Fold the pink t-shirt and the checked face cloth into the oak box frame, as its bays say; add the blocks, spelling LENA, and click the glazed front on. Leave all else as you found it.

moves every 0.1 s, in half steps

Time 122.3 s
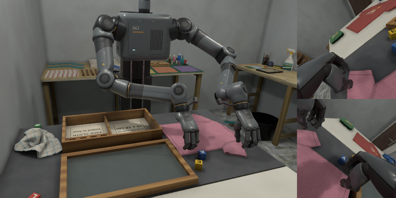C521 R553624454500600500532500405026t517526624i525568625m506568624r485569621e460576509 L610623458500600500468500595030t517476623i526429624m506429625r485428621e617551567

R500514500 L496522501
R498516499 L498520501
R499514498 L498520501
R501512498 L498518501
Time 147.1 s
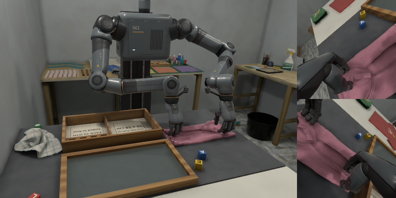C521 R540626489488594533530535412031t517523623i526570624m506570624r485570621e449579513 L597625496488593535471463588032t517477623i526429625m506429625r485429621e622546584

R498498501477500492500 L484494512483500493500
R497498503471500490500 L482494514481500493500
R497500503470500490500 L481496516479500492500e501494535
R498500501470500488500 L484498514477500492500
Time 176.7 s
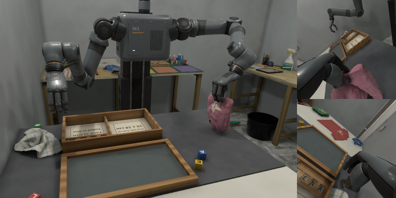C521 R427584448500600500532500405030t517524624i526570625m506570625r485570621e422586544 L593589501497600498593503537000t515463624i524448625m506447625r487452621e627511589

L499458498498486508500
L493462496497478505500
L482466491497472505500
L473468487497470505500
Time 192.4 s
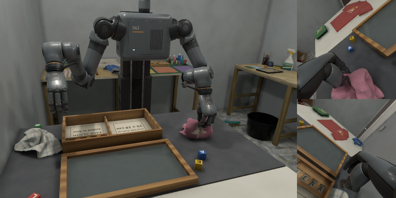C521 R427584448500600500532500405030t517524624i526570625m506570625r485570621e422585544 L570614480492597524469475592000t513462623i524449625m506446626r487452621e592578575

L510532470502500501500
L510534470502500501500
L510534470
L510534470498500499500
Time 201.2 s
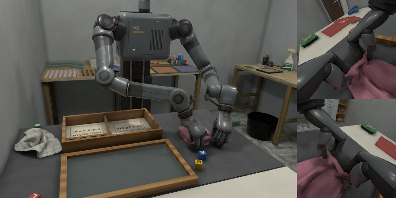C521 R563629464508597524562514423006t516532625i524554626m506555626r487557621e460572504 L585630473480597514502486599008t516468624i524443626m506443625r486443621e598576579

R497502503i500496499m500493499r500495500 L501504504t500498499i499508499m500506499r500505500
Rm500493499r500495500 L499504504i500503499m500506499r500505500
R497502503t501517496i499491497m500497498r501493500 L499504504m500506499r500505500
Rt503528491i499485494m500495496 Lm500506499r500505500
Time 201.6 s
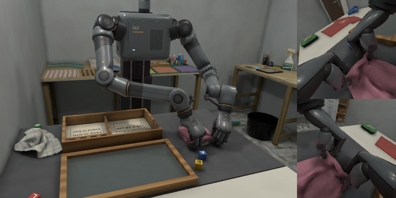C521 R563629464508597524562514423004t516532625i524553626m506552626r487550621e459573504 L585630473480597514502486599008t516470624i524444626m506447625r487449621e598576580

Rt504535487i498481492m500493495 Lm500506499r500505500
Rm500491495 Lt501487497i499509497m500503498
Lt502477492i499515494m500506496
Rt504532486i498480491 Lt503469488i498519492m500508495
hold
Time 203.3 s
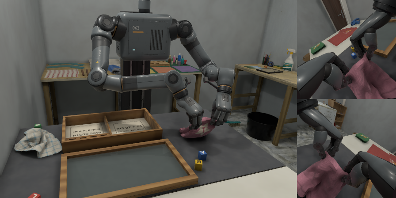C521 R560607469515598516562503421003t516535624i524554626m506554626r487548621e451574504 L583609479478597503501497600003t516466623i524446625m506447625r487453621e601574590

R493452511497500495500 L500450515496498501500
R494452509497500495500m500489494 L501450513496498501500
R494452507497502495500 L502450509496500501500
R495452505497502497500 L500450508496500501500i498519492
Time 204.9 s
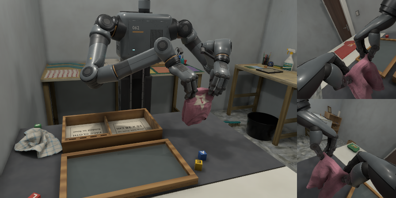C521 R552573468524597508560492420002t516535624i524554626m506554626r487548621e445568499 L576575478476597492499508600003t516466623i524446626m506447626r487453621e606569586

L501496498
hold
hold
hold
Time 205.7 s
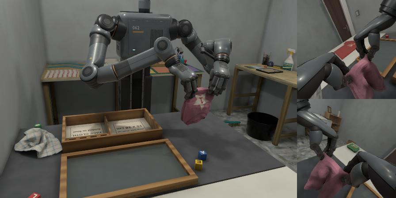C521 R552573468524597508560491420002t516535624i524554626m506554626r487548621e445568499 L576574478476597492499508600003t516466623i524446626m506447626r487453621e606569585

hold
hold
hold
hold
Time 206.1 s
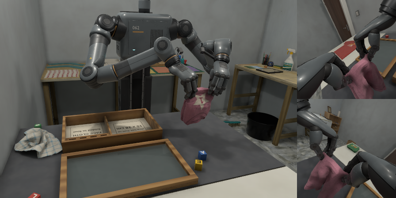C521 R552573468524597508560491420002t516535624i524554626m506554626r487548621e445568499 L576574478476597492499508600003t516466623i524446626m506447626r487453621e606569585

hold
hold
hold
hold
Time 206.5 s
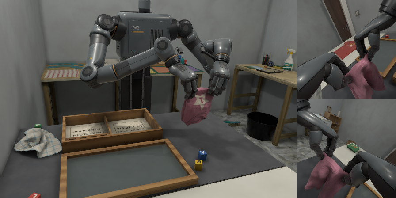C521 R552573468524597508560491420002t516535624i524554626m506554626r487548621e445568499 L576574478476597492499508600003t516466623i524446626m506447626r487453621e606569585

hold
hold
hold
hold
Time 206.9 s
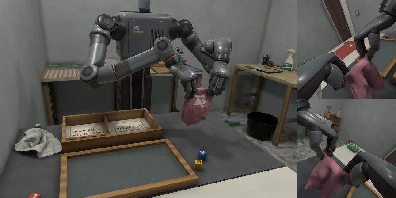C521 R552573468524597508560491420002t516535624i524554626m506554626r487548621e445568499 L576574478476597492499508600003t516466623i524446626m506447626r487453621e606569585

R497500497 L500498500
R489498493 L495498495498500499500
R481498487498500499500 L487496488
R472498480499500498500 L476496481
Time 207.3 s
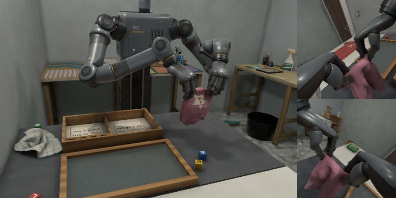C521 R550573467524597507560491420002t516535624i524554626m506554626r487548621e443568499 L574574477476597491499509600003t516466623i524446626m506447626r487453621e605569584

R464496472499500498500 L467496477498500499500
R455496467 L460496471
R451498466498500499500 L454494469496500499500
R449498466497500497500 L454494469
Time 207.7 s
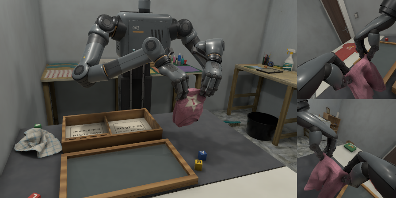C521 R542572461526596506560489421002t516535624i524554626m506554626r487548621e436568500 L565573471476597489499511599003t516466623i524446626m506447626r487453621e603570577

R448498468 L452496469496500501500
R448496468496500499500 L452498471
R447498467496500499500 L451498473496500499500
R446500469 L451498473496500499500t504471488
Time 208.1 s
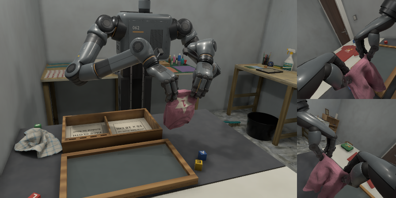C521 R530572454527596504560486421002t516535624i524554626m506554626r487548621e427567503 L553573464476596487499513599003t516466623i524446626m506447626r487453621e599572568

R446500471499500498500 L451498473496500501500
R446502471497500497500 L449498472496500501500
R444502471497500497500 L449498474496500499500
R444500469497500497500 L449500474496500499500
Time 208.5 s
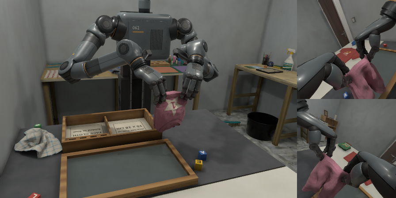C521 R520572449529596502559484421002t516535624i524554626m506554626r487548621e418566507 L544573459476596484499516599003t516466623i524446626m506447626r487453621e594573561

R444500471497500497500 L446502476496500501500
R443502473496502499500 L446500476494500500500
R445502475496502499500 L448500478
R446504477497500497500 L452502479496500499500
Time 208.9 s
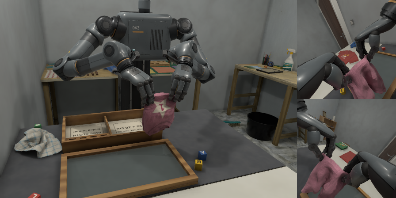C521 R507572443531595500559481421002t516535624i524554626m506554626r487548621e410564511 L531574453476595481499519598003t516466623i524445626m506447626r487453621e588573554

R448506478497500497500 L453506481496500499500
R451514481 L457512484
R458522485 L464520488
R468522487 L473522491
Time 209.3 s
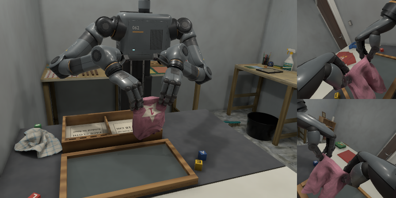C521 R498576440532595499559479422002t516535624i524554626m506554626r487548621e404562516 L522577450476595480499520598003t517466623i524445626m506447626r487453621e582574550

R478518490 L483516493i498520491
R487512494 L493508496
hold
L502500501
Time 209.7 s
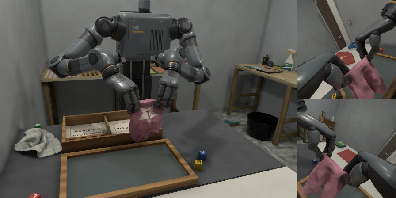C521 R496577439532595499559479422002t516535624i524554626m506554626r487548621e403562518 L520579449476595480499521598003t517466623i524445626m506447626r487453621e581574550

hold
hold
hold
hold
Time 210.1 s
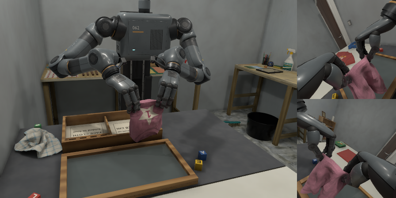C521 R496577439532595499559479422002t516535624i524554626m506554626r487548621e403562518 L520579449476595480499521598003t517466623i524445626m506447626r487453621e580575550

hold
hold
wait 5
R498508499 L502506501
R496516501 L501516502
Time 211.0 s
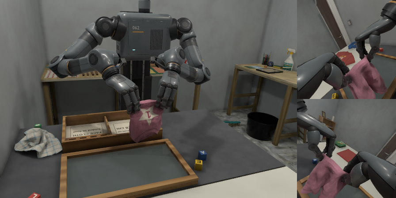C521 R496579439532595499559479422002t516535624i524554626m506554626r487548621e403563518 L520580449476595480499521598003t516466623i524446626m506447626r487453621e580575550

R495524505 L500524508
R494530509 L499530512
R492532514 L495532517
R490530522 L494530521
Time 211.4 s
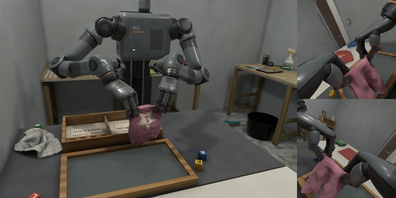C521 R495585442531595499559479422002t516535624i524554626m506554626r487548621e402564521 L518586452476595480499521598003t517466623i524445626m506447626r487453621e580577553

R487526527 L492526531
R485522533 L490522537
R484520537 L490520539
R484522537 L490522539
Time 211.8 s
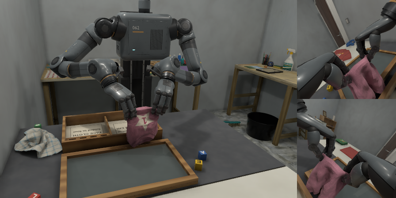C521 R493590449532595498559479422002t516535624i524554626m506554626r487548621e399565529 L516591460476595480499521598003t517466623i524446626m506447626r487453621e580580560

R485524535 L490524537
R485526533 L491524535e504510530
R487526532 L493526533e507508529
R487526532 L491528535
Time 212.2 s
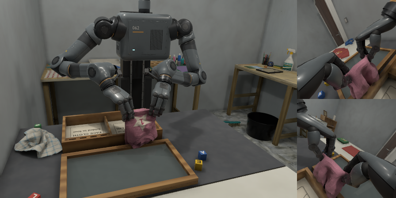C521 R490595457532595499559479422002t516535624i524554626m506554626r487548621e396566538 L513596467476595480499521598003t517466623i524445626m506447626r487453621e580583566

R486526531 L491526535
R485526533 L491526535
R485526533 L491526535
R487526534 L491526535
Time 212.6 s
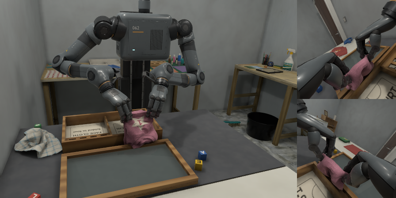C521 R488601464532595498559479422002t516535624i524554626m506554626r487548621e394566546 L511602475476595480499521598003t517466623i524445626m506447626r487453621e579585573

R485524533 L493524535
R485524533 L492524537
R485522533 L490524537
R485524535 L490522537
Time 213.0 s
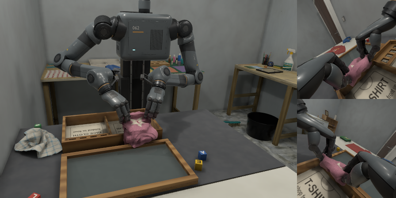C521 R485605471532595499559479422002t516535624i524554626m506554626r487548621e393565555 L509606481476595480499521598003t517466623i524445626m506447626r487453621e579586581

R485522535 L490522537e503502530
R485520535502500501500 L490522537502500499500e503500528
R485520533503500503500 L490522537504500499500e499500527
R485520535503500503500 L490520537506500500500e497500526
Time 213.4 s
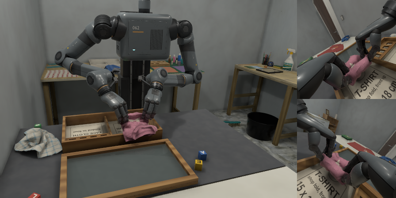C521 R483609479531595500559481422002t516535624i524554626m506554626r487548621e392562562 L506611489476595481499520598003t516466623i524446626m506447626r487453621e578586587

R485520535503500503500 L490520539506500500500e498502524
R484520537505500503500 L490520539506500500500e497500526
R486518538505500505500 L490520539504500499500e497500526
R485518535503500505500 L490518539504500499500e498500524
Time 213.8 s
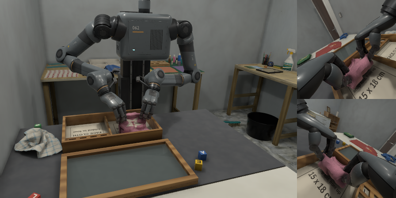C521 R480614488528596503560485421002t516535624i524554626m506554626r487548621e391560569 L503615498476596485499515599003t516466623i524446626m506447626r487453621e577586592

R485518535503500503500 L490518539506500500500e498500524
R484518537505500503500 L490518539506500500500e496498524
R484518537505500503500 L490518537506500500500e498498522
R485516535505500503500 L490518539506500500500
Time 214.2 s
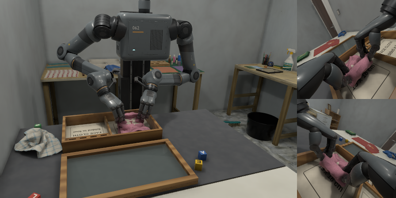C521 R477618496526596506560489421002t516535624i524554626m506554626r487548621e390556576 L500619506475596489499511599003t516466623i524446626m506447626r487453621e576586597

R485514533505500505500 L491516535506500500500
R486514529 L492514531506500500500
R490512522501500502500 L495512526
R492508516 L497508520504500499500
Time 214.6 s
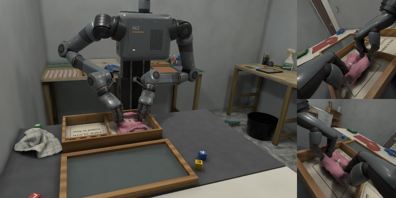C521 R475620502524597508560492420002t516535624i524554626m506554626r487548621e390553581 L498621513475597492499508600003t516466623i524446626m506447626r487453621e575586601

R494504509502500501500 L499504510
hold
hold
hold
hold
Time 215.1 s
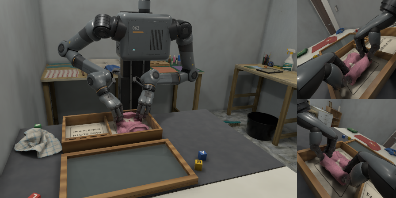C521 R474620503524597509560493420002t516535624i524554626m506554626r487548621e390552581 L498622513475597493499507600003t516466623i524446626m506447626r487453621e575586602

hold
hold
R496504499 L504504501
R496508501 L503508503
R496508501 L503508505
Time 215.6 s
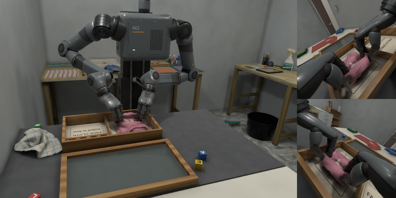C521 R474621503524597509560493420002t516535624i524554626m506554626r487548621e390552582 L498622514475597493499507600003t516466623i524446626m506447626r487453621e575586602

R496508501 L503508505
R496508501 L503508503
R496508501 L503508503
L503506503
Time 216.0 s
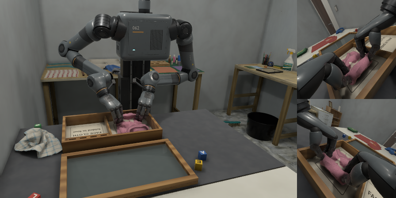C521 R474623504524597509560493420002t516535624i524554626m506554626r487548621e390552582 L498624514475597493499507600003t516466623i524446626m506447626r487453621e575586603

hold
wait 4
Rt504529488i498480492m500490495r500501500 Lt503473489i498518492m500510494r500499500
R497500497501500502500t503516494i499491496m500498497r499508501 Lt502485494i499508496m500502497r499492501
Rt501498499i501507500m500510500r499515501 Lt501501499i501493499m500490500r499485501
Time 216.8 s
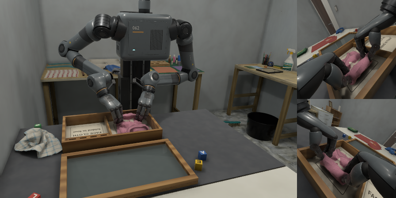C521 R474623504524597510560493420003t516535624i524554626m506555626r487550621e390553582 L498624514475597493499507600004t516466623i524445626m506446625r487451621e575586603

Rt501489500i501513500m500510500r498517501 L504500501502500499500t500510500i501486499m500489499r498483500
Rt501488500i502515498m500512499r499511499 Lt500512501i501487499m500488499
Rt500489500i501514498m500509499r499507499 Lt500511501i501489499m500490499r499492499
R500498500502500501500t500496500i501506499m500505500r500505499 Lt500504500i500496500m500495500r500495500
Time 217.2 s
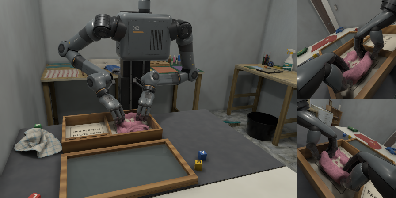C521 R473623503523597510560494420024t517526624i525567625m506566625r486565622e390552582 L498624515476597494499506600025t517475623i525432625m506434624r486435621e575586603

Rt500500499i500501500 L500498500502500501500t499500500i500500501
Rt500501500i500498500 Lt500498500i500502500
Ri500498500 Lm500501500
hold
hold
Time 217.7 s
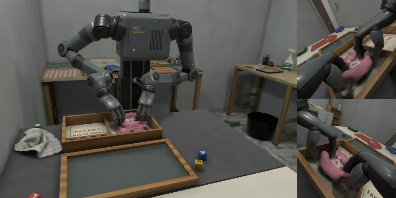C521 R473622503523597511560495420029t517524624i526569625m506569625r485570621e390552581 L498624515476597495499505600028t517475624i526431624m506431624r485431621e575586603

hold
R500492500e499490498 L500492500e503492497
R500478500e499476498 L500478500e503476497
R500462500e500462500 L500462500e501462498
R500452500e500456500 L500452500e501458498
